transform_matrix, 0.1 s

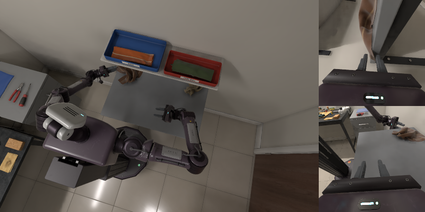R 341 -252 872, 0 86 -50, 100 0 0, 36. L 635 191 758, 59 -81 -3, -2 3 -100, 25. Base. Camera 62 -351 2041, 27 8 -96, 28 -96 0
right matrix: -0.003 1.000 -0.001 0.341 0.505 0.003 0.863 -0.252 0.863 0.002 -0.505 0.872; gripper: 0.036
left matrix: -0.807 -0.023 0.591 0.635 -0.591 0.025 -0.806 0.191 0.004 -0.999 -0.034 0.758; gripper: 0.025
base: 0.000 0.000 0.000

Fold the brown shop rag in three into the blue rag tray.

right matrix: -0.003 1.000 -0.002 0.341 0.505 0.003 0.863 -0.252 0.863 0.002 -0.505 0.872
left matrix: -0.807 -0.024 0.590 0.634 -0.590 0.026 -0.807 0.191 0.004 -0.999 -0.035 0.761
